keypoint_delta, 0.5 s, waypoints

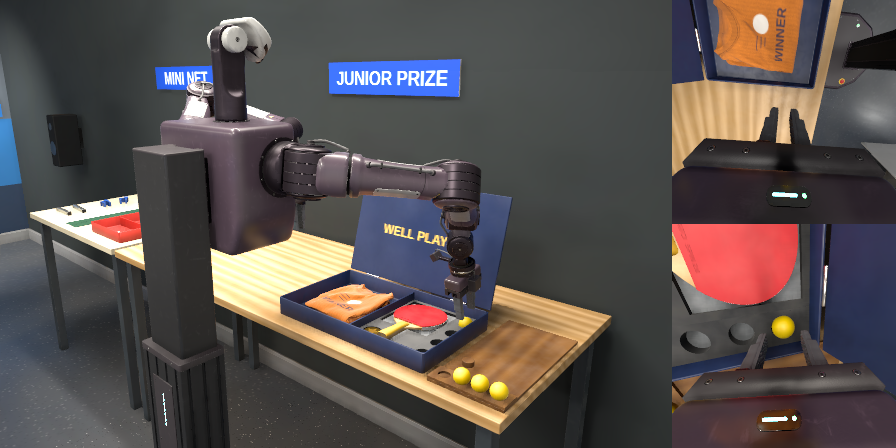R 349 628 1382, 16 97 16, 67 -22 71, 48. L -117 443 1594, 5 100 -4, -69 0 -73, 16. Base. Camera 1500, 0 27 96, 100 1 0

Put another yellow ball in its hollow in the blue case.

R501482476482500481493508492 L500500500 B500500500
